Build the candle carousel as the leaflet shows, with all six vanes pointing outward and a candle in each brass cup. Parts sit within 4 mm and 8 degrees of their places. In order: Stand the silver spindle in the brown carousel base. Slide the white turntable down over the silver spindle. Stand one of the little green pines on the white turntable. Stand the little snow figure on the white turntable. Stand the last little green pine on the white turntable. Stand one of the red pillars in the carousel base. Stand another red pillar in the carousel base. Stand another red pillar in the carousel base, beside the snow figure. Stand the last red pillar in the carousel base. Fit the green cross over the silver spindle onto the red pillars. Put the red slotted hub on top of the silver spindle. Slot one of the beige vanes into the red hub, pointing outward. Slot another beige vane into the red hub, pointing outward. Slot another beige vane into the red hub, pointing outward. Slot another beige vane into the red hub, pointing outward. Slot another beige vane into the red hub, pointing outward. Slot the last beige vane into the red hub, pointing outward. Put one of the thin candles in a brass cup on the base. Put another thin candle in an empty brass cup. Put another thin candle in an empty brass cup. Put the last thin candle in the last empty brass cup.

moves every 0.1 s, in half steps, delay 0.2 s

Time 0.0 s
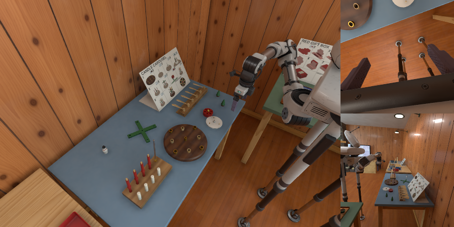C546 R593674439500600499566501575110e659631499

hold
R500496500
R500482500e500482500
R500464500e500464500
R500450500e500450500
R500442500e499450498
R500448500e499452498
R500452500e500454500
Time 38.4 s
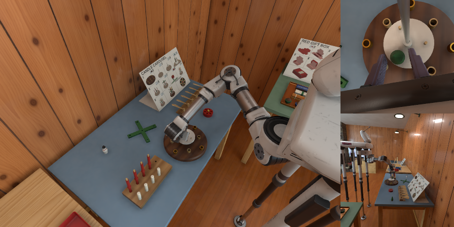C546 R518718424520582553593500464042e573631439

R410466480500478500500
R377486481500466500500
R362498482500456500500
R356506485500448500500
R355510483500444500500e436522473
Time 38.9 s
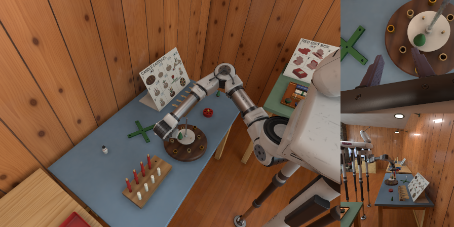C546 R496712420509583556599500485055e560629433

R355514483501442501500
R355516483500438503500
R355518486499436501500
R356518485499438501500
R355520483499440501500
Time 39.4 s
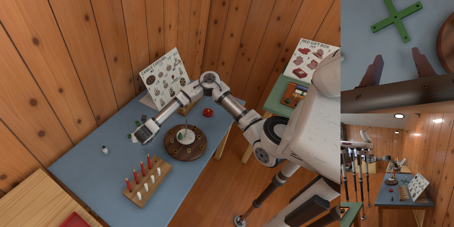C546 R457716415478583551592500539055e545634426

R358522483500442503500
R362526485500448503500
R372528486501454501500
R390532491501464501500
R412534495501474501500
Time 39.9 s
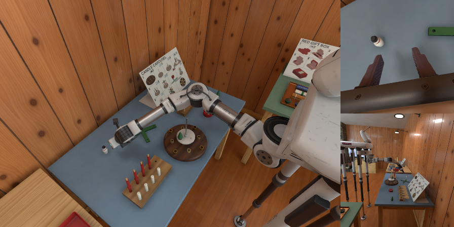C546 R423722412458583537567500574055e531644416

R445536500499484501500
R470534503
R489524505
hold
hold
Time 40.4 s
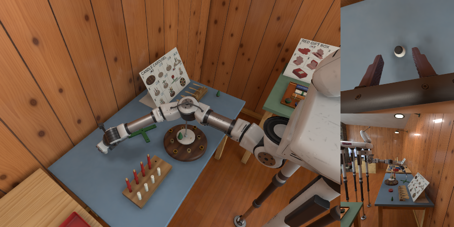C546 R412729412455583532559501580055e524653408

R501500501
hold
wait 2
R496524507
R490546512
R485562514
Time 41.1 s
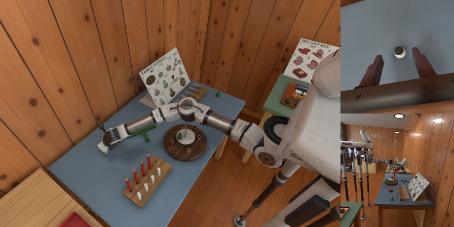C546 R412732413455583532560501580055e524654407

R484556512
R486550511
R488542508
R491524505
R497508503
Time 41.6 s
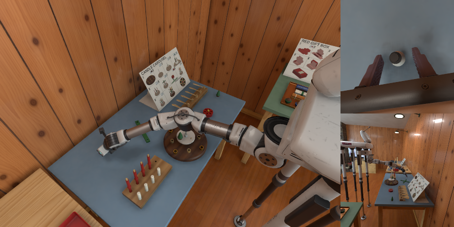C546 R409744415455583532560501580055e520665400

hold
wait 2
R500500500500500500460
R500500500500500500460
R500500500500500500460
R500500500500500500460
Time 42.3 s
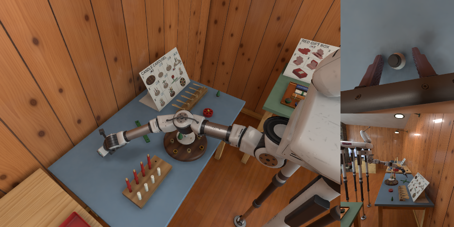C546 R408745416455583532560501580055e520665400

hold
hold
R500490500
R500468500
R500452500
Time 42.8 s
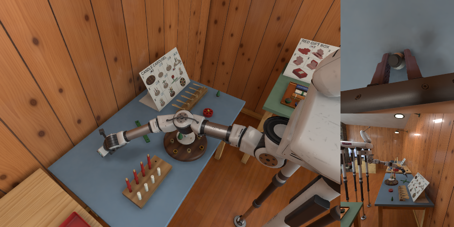C546 R408745416455583532560501580027e520665400

R499448501
R500464500
hold
hold
R500500500
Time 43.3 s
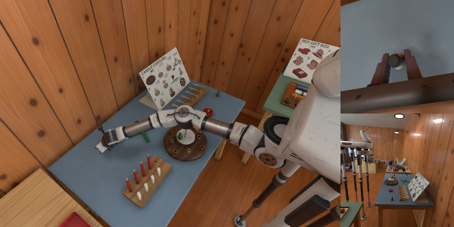C546 R408735416454583532559501580027e521659403

hold
R504498502500502500500
R525492509500512500500
R553486519500528500500
R583480529500550500500
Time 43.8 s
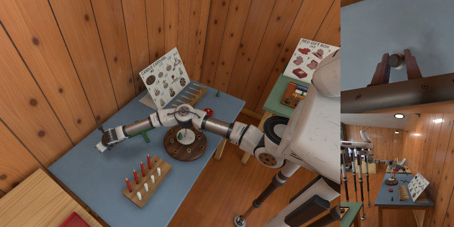C546 R411734417456583535564501577027e522658404

R604482534500568500500
R614482536501580499500
R614486536501586499500e515486519
R608486530499590499500
R604488528499590499500
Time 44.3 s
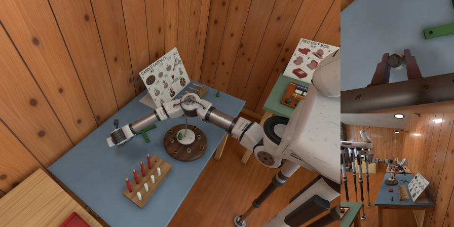C546 R437730425484583554596501526027e528650413

R600488524500590500500
R597490521501590499500
R594490518500590497500
R592490515499590499500
R590492514499590499500
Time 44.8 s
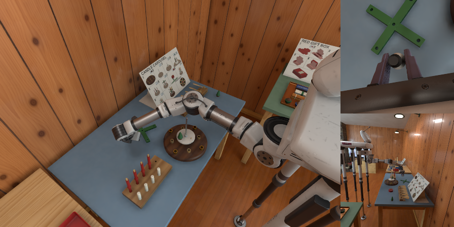C546 R461727430526583549588501452027e530651415

R587492511500590500500e521506522
R587492511499590499500
R585490511500590500500
R583492509499588499500
R582492508499588499500
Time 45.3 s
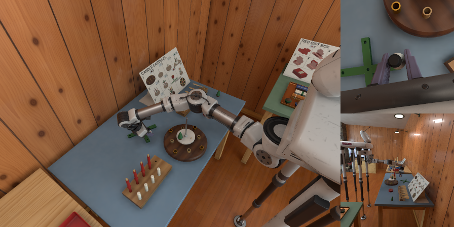C546 R483725433553583517530501405027e537653422

R583492507499588499500
R585492508500590500500
R586492510500588500500
R587492511500588500500
R590490511497586500500
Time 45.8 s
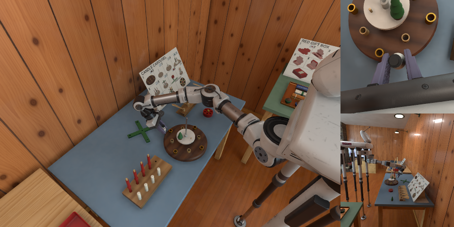C546 R503722435551583476456501410027e558655435

R592490513497584500500e621408532
R589492510499572501500e611398522
R580490512501560499500e607432512
R561498500499540501500
R542500498500526500500
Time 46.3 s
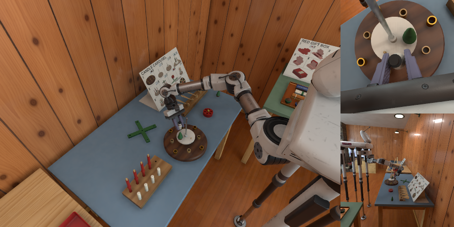C546 R523720437529583452414500449027e588643443

R523502495500512500500
hold
hold
R499500501500500500500
hold
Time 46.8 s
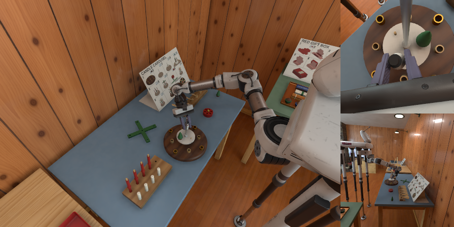C546 R529720437523582448409500459027e597641444

hold
R499512499
R497524494
R497526494
R500520497
R501514501
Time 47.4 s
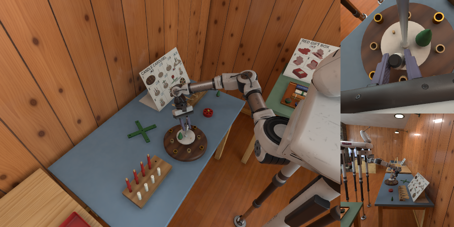C546 R528724436523582448409500460027e596643444

R501514501
hold
R500504500
hold
hold
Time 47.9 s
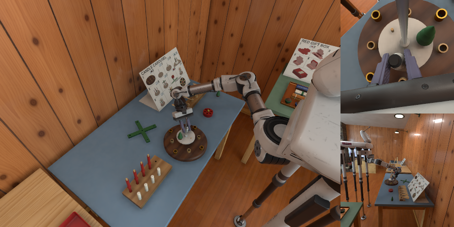C546 R528727436523582448409500460027e595645444

R500500500500500500515
hold
hold
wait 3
R498488504
R494466511
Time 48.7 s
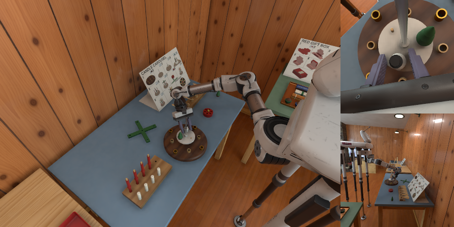C546 R528726436523582448409500459042e596645444

R492444518
R491434522500502500500
R508444534499514499513
R535466558497532500500
R563490578496554498500
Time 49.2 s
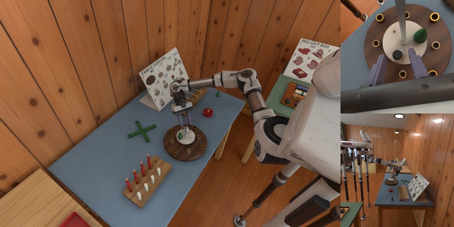C546 R528714442520582447406500465042e596639443

R574502590494570500500
R574508590494580500500
R570510585494584500500
R563510581493584501500
R557510578494584503500
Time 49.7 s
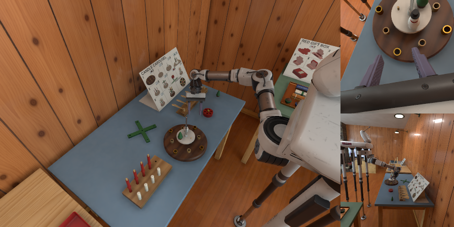C546 R546714464484579441404500528055e617641441

R556510577496582504500
R556510577497582503500
R554510578497582503500
R554512578497582506500
R557512578498582507500
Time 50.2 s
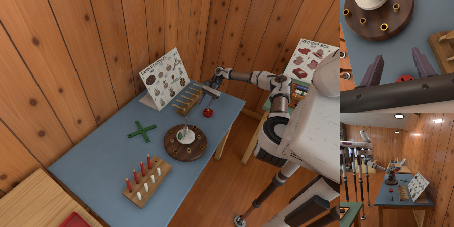C546 R558716482449576461440501580055e637644434

R560512581500582506500
R561512582500582506500
R565512584500580506500
R571514587500580506500
R574514590503580506500
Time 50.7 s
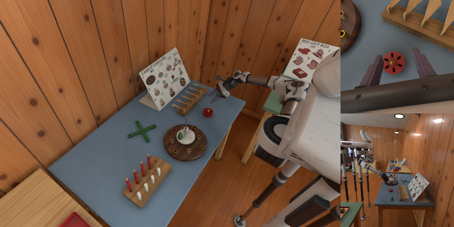C546 R575720504432573508513502599055e652644425

R579518593504578504500
R583520597504576504500
R579522593503566503500
R568524581504552502500
R546526561503536500500
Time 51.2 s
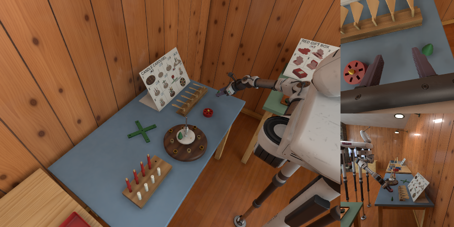C546 R593724525445570546566502575055e654641423

R520530539501520499500
R502526520
R497516508500502500500
hold
hold
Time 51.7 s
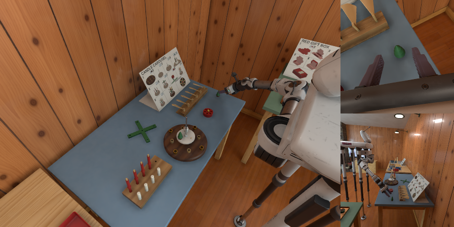C546 R599730534454569555578502562055e649645427

R499500499
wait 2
R494520508
R485542517
R480556522
R482552522
